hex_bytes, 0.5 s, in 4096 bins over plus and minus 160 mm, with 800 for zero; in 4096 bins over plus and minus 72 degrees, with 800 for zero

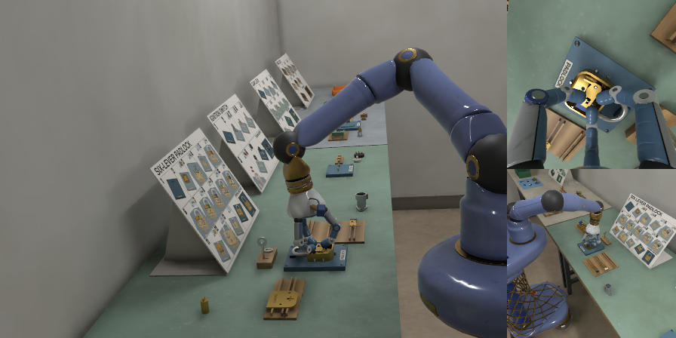R 91 586 1367, 18 98 -4, -97 18 17, 17, tips 0 -18 133, 13 9 131, -14 9 131. Base. Camera 617, -3 27 96, 99 10 0

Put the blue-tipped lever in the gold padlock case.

800800800800800800C7480079C80C87583F81079E832812800800800
